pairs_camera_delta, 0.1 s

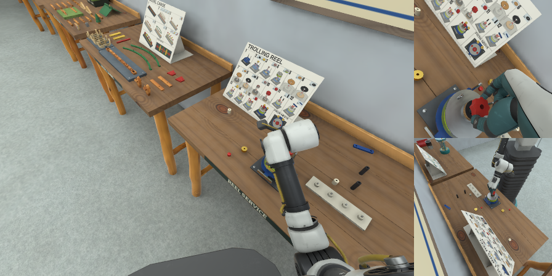R 272 47 707, 0 65 76, 48 -66 57, 17, tips 15 25 124, 14 69 126, 7 45 63, -10 43 56, -22 42 51. Base. Camera 1555, 0 -65 -76

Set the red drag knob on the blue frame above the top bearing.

position x=+0 y=+1 z=-1 rotation rx=-0.1 ry=-17.0 rz=-19.6 grip=+3 thumb thumb_x=-1 thumb_y=-3 thumb_z=+0 index index_x=+0 index_y=+3 index_z=+0 middle middle_x=+0 middle_y=+0 middle_z=+0 ring ring_x=-1 ring_y=+0 ring_z=+0 little little_x=+0 little_y=+0 little_z=+0 | base forward=+0 left=+0 turn_left=+0.0
